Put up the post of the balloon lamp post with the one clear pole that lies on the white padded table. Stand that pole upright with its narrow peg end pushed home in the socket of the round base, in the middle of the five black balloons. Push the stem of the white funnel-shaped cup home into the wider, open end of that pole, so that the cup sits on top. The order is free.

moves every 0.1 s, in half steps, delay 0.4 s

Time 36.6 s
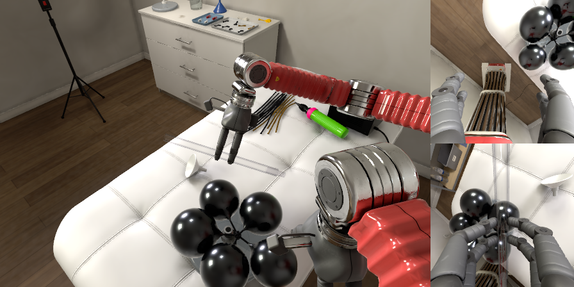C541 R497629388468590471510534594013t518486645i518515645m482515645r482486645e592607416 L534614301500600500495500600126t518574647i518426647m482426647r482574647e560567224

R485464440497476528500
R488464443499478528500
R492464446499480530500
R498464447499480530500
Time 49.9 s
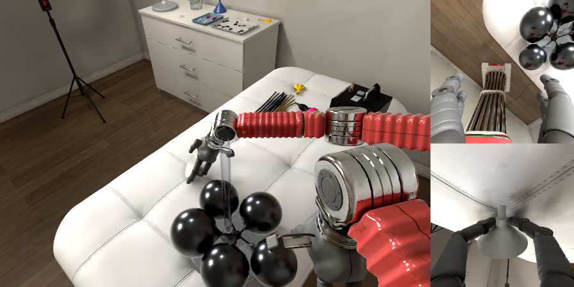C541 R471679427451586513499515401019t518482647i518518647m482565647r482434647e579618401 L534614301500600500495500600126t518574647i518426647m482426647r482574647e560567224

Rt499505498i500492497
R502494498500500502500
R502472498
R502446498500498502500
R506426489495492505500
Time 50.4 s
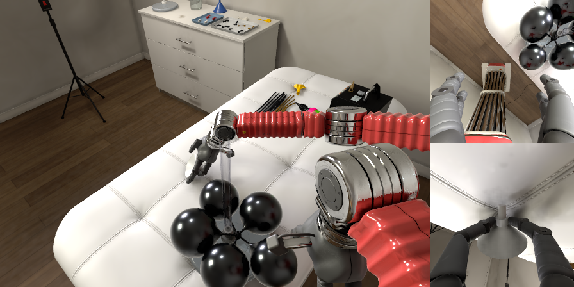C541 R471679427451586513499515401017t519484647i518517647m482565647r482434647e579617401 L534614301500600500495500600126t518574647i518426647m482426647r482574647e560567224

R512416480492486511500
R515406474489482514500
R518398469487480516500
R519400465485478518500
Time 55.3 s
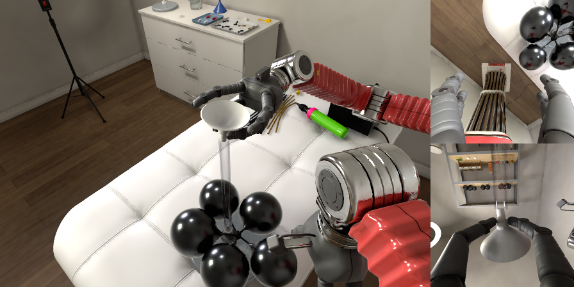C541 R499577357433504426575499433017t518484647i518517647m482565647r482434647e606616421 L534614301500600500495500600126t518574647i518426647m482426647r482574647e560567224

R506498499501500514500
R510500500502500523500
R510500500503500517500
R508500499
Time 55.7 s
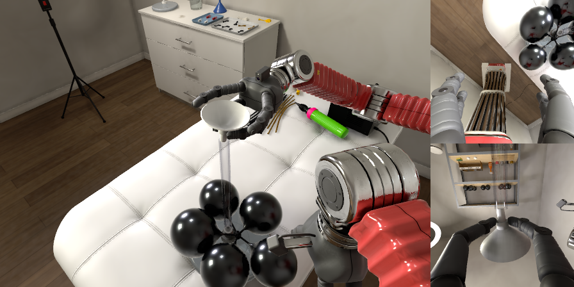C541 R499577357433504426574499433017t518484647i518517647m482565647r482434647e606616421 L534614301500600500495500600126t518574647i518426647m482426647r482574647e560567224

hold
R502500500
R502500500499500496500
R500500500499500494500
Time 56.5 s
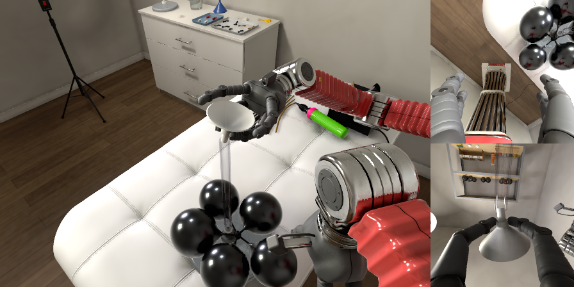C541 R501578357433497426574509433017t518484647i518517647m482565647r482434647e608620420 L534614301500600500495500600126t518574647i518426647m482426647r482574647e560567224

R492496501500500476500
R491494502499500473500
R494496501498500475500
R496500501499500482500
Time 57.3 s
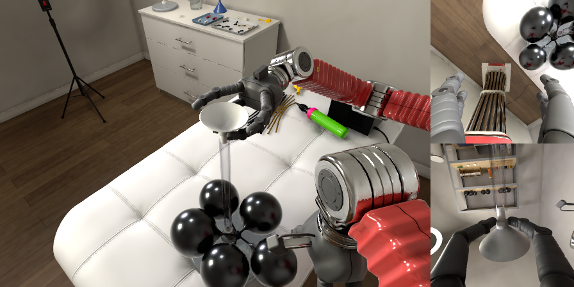C541 R499578357434510425574493433017t518484647i518517647m482565647r482434647e606612422 L534614301500600500495500600126t518574647i518426647m482426647r482574647e560567224

hold
hold
Rt500479500i500516501
Rt500466501i500524503
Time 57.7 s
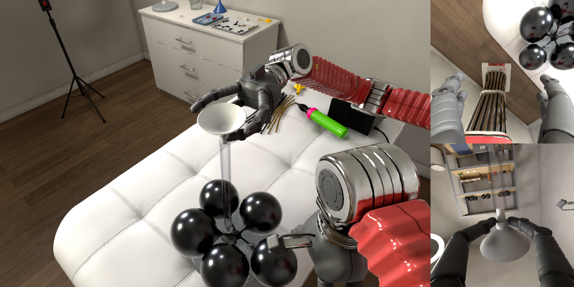C541 R498579357435513425574490433017t518484647i518517647m482565647r482434647e605611422 L534614301500600500495500600126t518574647i518426647m482426647r482574647e560567224

Rt500460500i500525503
Rt500469498i500525501
Rt500480498i500525498
Ri500524497
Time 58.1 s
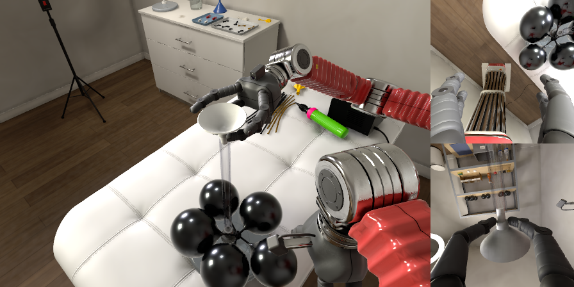C541 R498579357435513425574490433022t518480647i518518647m482565647r482434647e605611422 L534614301500600500495500600126t518574647i518426647m482426647r482574647e560567224

Rt501497500i500515497
Rt501501500
hold
hold
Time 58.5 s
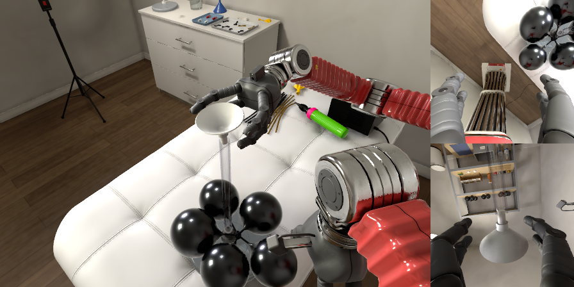C541 R498579357435513425574490433098t518436647i518550650m482565647r482434647e605611422 L534614301500600500495500600126t518574647i518426647m482426647r482574647e560567224

hold
R500496498507500495500
R498492498516498489500
R499488496524498482500
R499490494526498478500
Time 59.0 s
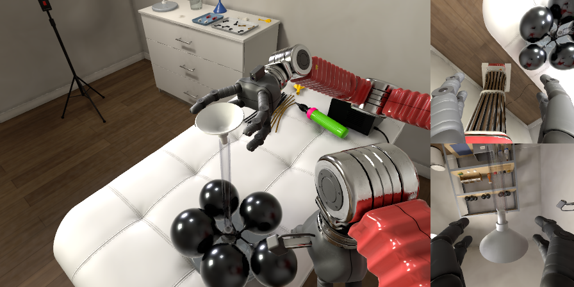C541 R498579357435513425574490433115t519435647i518565647m482565647r482434647e605611422 L534614301500600500495500600126t518574647i518426647m482426647r482574647e560567224

R499490496528498479500
R499490496528498479500
R497490495529498477500
R497492493530498479500
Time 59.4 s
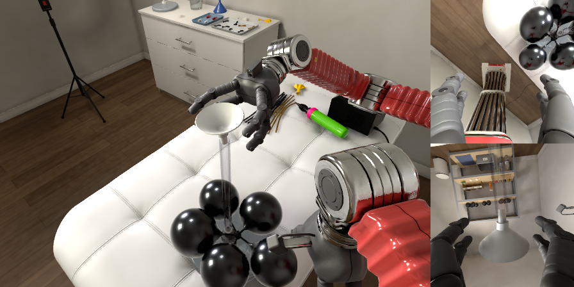C541 R498579357437526427574492433115t519435647i518565647m482565647r482434647e601606422 L534614301500600500495500600126t518574647i518426647m482426647r482574647e560567224

R497490493530498479500
R499490494531500477500
R499492494531500477500
R499494494528498479500
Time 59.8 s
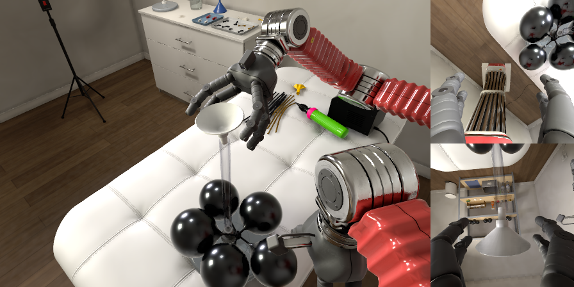C541 R497578356445551434574494433115t519435647i518565647m482565647r482434647e590598417 L534614301500600500495500600126t518574647i518426647m482426647r482574647e560567224

R499494494526498480500
R499494494526498480500
R499494496523498484500
R501494496516500489500
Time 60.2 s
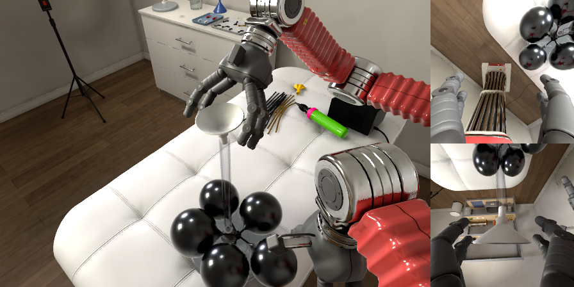C541 R496578355455573448574497432115t519435647i518565647m482565647r482434647e579588409 L534614301500600500495500600126t518574647i518426647m482426647r482574647e560567224

hold
R502498500502500498500
hold
hold
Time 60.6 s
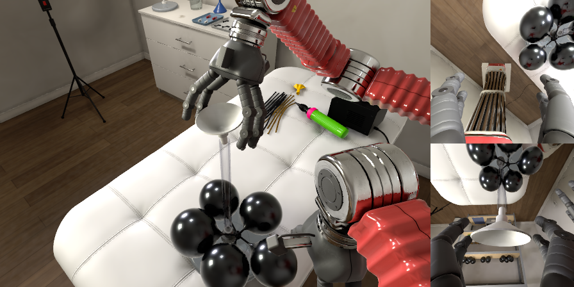C541 R496577354468587463575499433115t519435647i518565647m482565647r482434647e572580401 L534614301500600500495500600126t518574647i518426647m482426647r482574647e560567224

R500500498501500496500t500503500i500498500m500498500r500502500e502488500
R499506496503500492500t500506500i500495500m500495500r500505500e499482496
R497508495503500492500t500509500i500492500m500492500r500508500e497486493
R497508495503500492500t500510500i500490500m500490500r500510500e494486491
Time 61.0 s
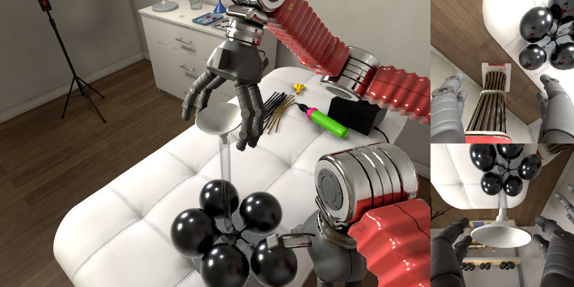C541 R496577354470589466575500433115t519435647i518565647m482565647r482434647e570578399 L534614301500600500495500600126t518574647i518426647m482426647r482574647e560567224

R497508495502500490500t500508500i500489500m500489500r500511500e494488489
R499506496502500490500t500505500i500489500m500489500r500511500e494486489
R500502498t500504500i500489500m500489500r500511500e495494493
Rt500505500i500489500m500488500r500512500e496498497
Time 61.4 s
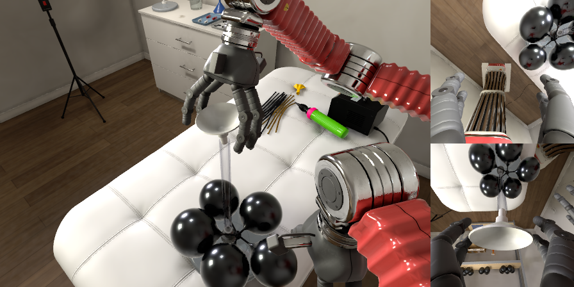C541 R495579354474591468575498433104t519440647i518561647m482561647r482439647e570575398 L534614301500600500495500600126t518574647i518426647m482426647r482574647e560567224

R502500500t500507500i500488500m500488500r500512500
Rt500508500i500488500m500488500r500512500
Rt500508500i500488500m500488500r500512500
Rt500508500i500488500m500488500r500512500
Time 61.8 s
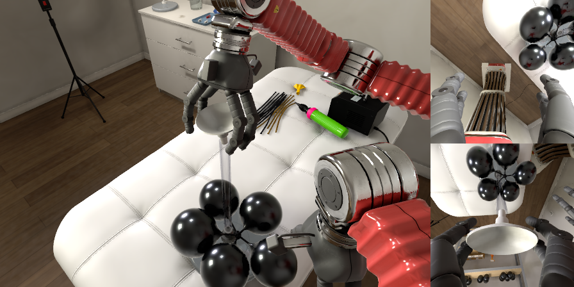C541 R495581353480593470574494433083t519449647i518547647m482548647r482452647e569573396 L534614301500600500495500600126t518574647i518426647m482426647r482574647e560567224

Rt500509500i500488500m500488500r500512500
Rt500510500i500489500m500489500r500511500
Rt500511500i500501500m500501500r500499500
Rt500511500
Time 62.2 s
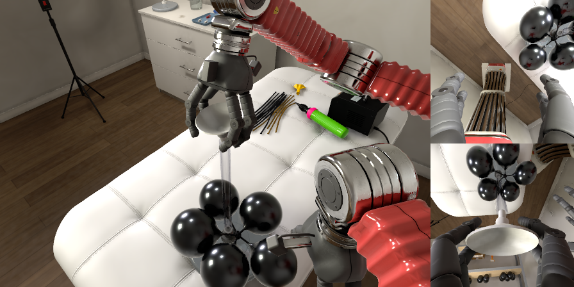C541 R495581353480593470574494433060t519458647i518534647m482533647r482466647e569573396 L534614301500600500495500600126t518574647i518426647m482426647r482574647e560567224

Rt500505500i500499499m500499499r500503499
Rt500504498i500481495m500481495r500518495
Rt500509496i500471490m500471490r500527491
Rt500511496m500473490r500526491
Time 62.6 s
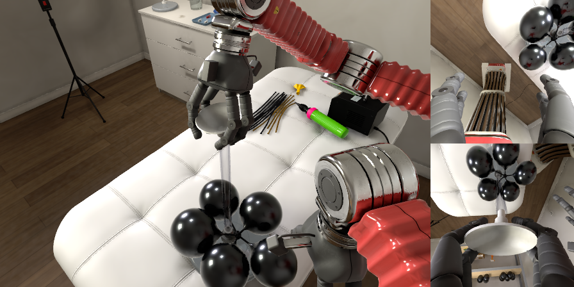C541 R495581353480593469574494433039t519470647i518525647m482525647r482472647e569573396 L534614301500600500495500600126t518574647i518426647m482426647r482574647e560567224

Rt500511496i500483494m500478492r500526491
Rt500510497i500483495m500477492r500527491
Rt500511497i500480493m500475491r500529490
Rt500511497i500478492m500474490r500530489
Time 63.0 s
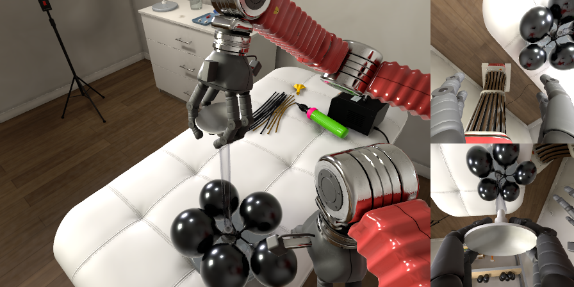C541 R495581353480593469574494433024t519477645i518517644m482520645r482475645e569573396 L534614301500600500495500600126t518574647i518426647m482426647r482574647e560567224

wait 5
R504496501499500508500
R508498499496500513500
R510500500494500513500
R508502501494500511500
R504512499
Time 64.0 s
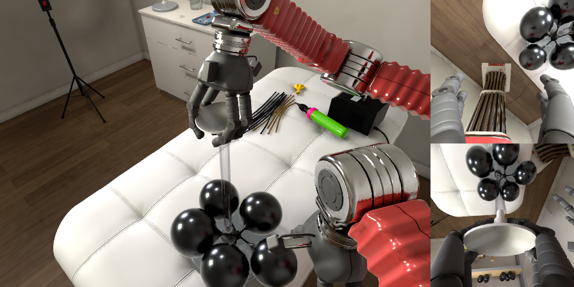C541 R495581353480593469574494433017t519481643i518514642m482517643r482477643e569573396 L534614301500600500495500600126t518574647i518426647m482426647r482574647e560567224

R502520498
R502528500
R500526500
R500532500t500511496i500480493
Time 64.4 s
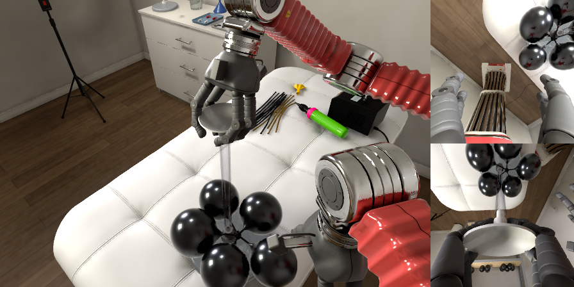C541 R496581353471589466574498433017t519481643i518514642m482517643r482477643e572577401 L534614301500600500495500600126t518574647i518426647m482426647r482574647e560567224

R498540500t500512496i500478491m500475490
R498534502
hold
hold
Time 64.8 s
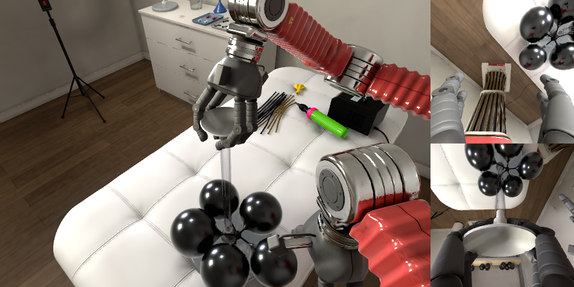C541 R496584352470589465574499433017t519481643i518514642m482517643r482478643e573578403 L534614301500600500495500600126t518574647i518426647m482426647r482574647e560567224

hold
R496518501
R498508502
R498498500
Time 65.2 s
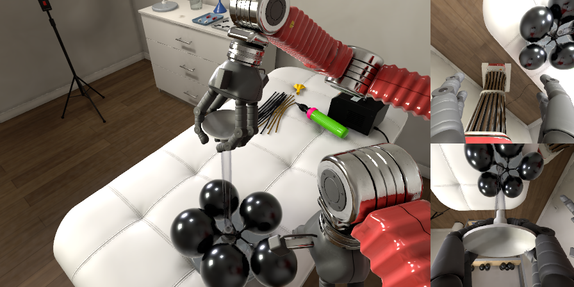C541 R496585352470589466574499433016t519482643i518514641m482516643r482478643e574579403 L534614300500600500495500600126t518574647i518426647m482426647r482574647e560567224

R500492500
R502490500
hold
hold
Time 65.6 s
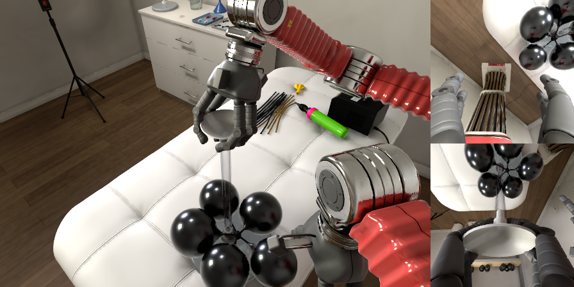C541 R496585353471589466574499433016t519482643i518514642m482516643r482478643e573579403 L534614301500600500495500600126t518574647i518426647m482426647r482574647e560567224

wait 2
R504486501
R506484501
hold
R506486499
hold
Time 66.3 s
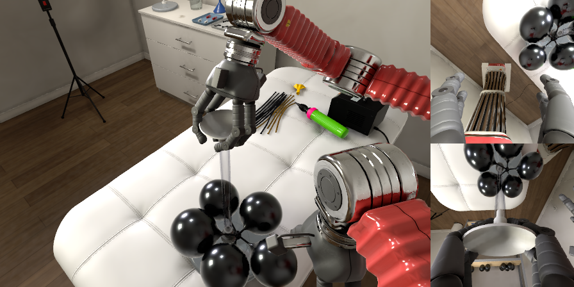C541 R495585353471589465574498433016t519482643i518514642m482516643r482478643e573579402 L534614301500600500495500600126t518574647i518426647m482426647r482574647e560567224

hold
hold
hold
hold
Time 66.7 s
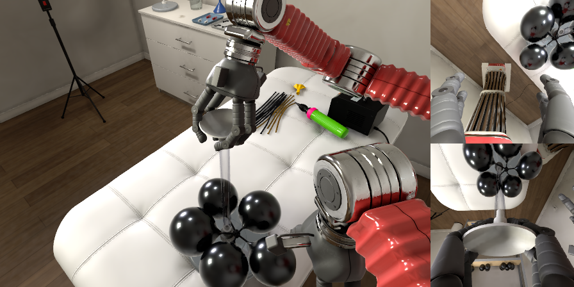C541 R495584353471589465574498433016t519482643i518514642m482516643r482478643e573579402 L534614301500600500495500600126t518574647i518426647m482426647r482574647e560567224

hold
hold
hold
hold
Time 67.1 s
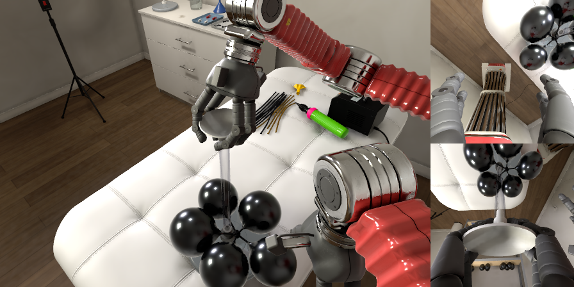C541 R495584353471589465574498433016t519482643i518514642m482516643r482478643e573579402 L534614301500600500495500600126t518574647i518426647m482426647r482574647e560567224

hold
hold
R506492499t500507498i500488496m500486496r500517496
R506494501t500501500i500499500m500498500r500502500
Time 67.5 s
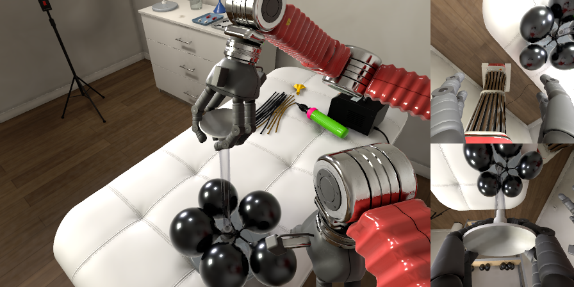C541 R495584353471589465574498433016t519481643i518514642m482516643r482478643e573579402 L534614301500600500495500600126t518574647i518426647m482426647r482574647e560567224

R504494501t500499500i500501500m500499500r500501500
Rm500499500r500501500
Rt500499500m500499499r500502500
Ri500500499m500499499r500502500
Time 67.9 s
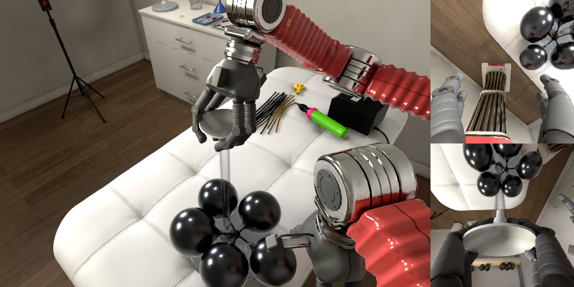C541 R495585353471589465574498433017t519481643i518514642m482517643r482477644e573579403 L534614301500600500495500600126t518574647i518426647m482426647r482574647e560567224

Rt500496500i500503500m500502499r500499500
Rt500488502i500515503m500512501r500492501
Rt500481502i500523504m500520502r500485501
Rt500477502i500529503m500522502r500480501
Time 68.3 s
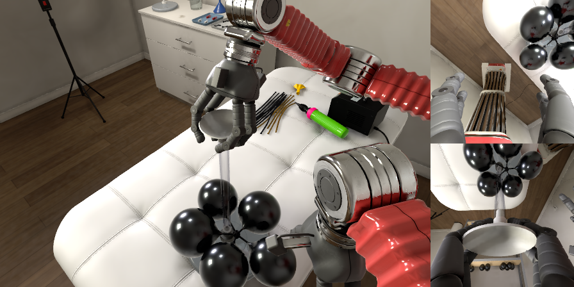C541 R495585353471589465574498433022t519479644i518516642m482520644r482474644e573579403 L534614301500600500495500600126t518574647i518426647m482426647r482574647e560567224

R504498501t499477500i500519502m500516502r500484501
Rt499486500i500511501m500511501r500489501
Rt500493500i500507500m500510500r500491500
Rt500496501i500508500m500510500r500491500
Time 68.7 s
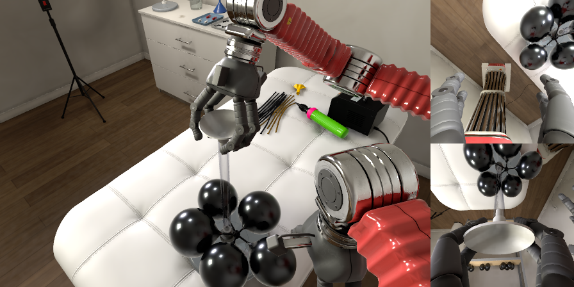C541 R496584353470589465574498433054t519464646i518533645m482534645r482463646e573578402 L534614301500600500495500600126t518574647i518426647m482426647r482574647e560567224

Rt500494501i500510500m500511500r500489500
Rt500492500i500511500m500512500r500489500
R506490503t500490500i500512500m500512500r500489500
R507482505t500489500i500512500m500512500r500489500
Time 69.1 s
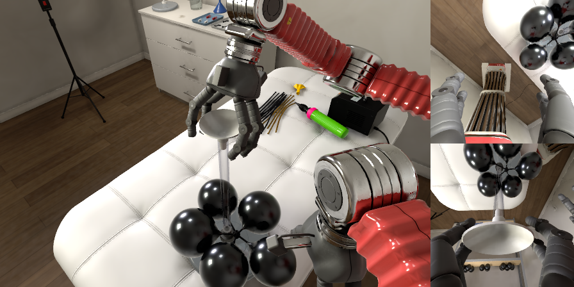C541 R496584353471589465574498433088t518446646i518550647m482549646r482448647e573578402 L534614301500600500495500600126t518574647i518426647m482426647r482574647e560567224

R509478508t500489500i500512500m500511500r500490500
R509478506i500508500m500508500
R509478508
R509478508
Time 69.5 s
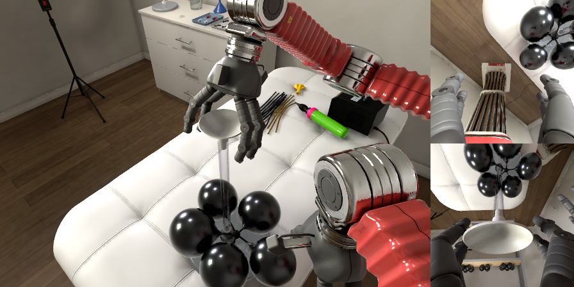C541 R496583353471589465574498433113t518435647i518564647m482564647r482434647e573578402 L534614301500600500495500600126t518574647i518426647m482426647r482574647e560567224

R516478515
R522474522
R533470532500500502500
R541468540497500504500
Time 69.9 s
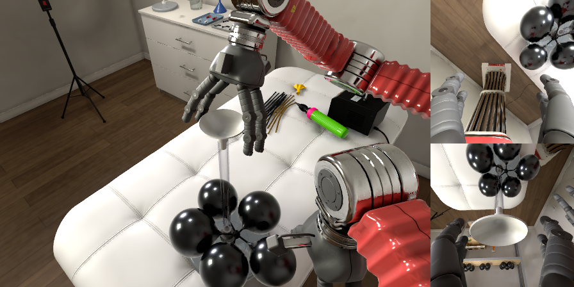C541 R497579355471589465574498433126t518426647i518574647m482574647r482426647e574576402 L534614301500600500495500600126t518574647i518426647m482426647r482574647e560567224

R551472552493500507500
R558478560488500510500
R553486554488500510500
R541490542490498508500
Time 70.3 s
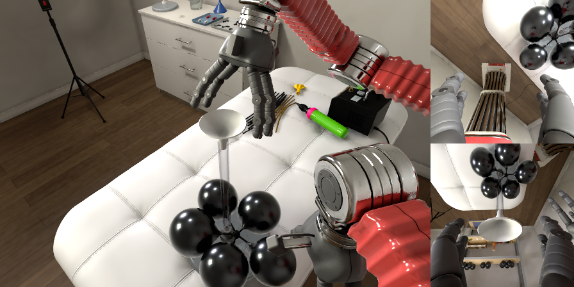C541 R503574361470589465574499433126t518426647i518574647m482574647r482426647e576575405 L534614301500600500495500600126t518574647i518426647m482426647r482574647e560567224

R523494520495498505500
R507496505498500502500
hold
hold
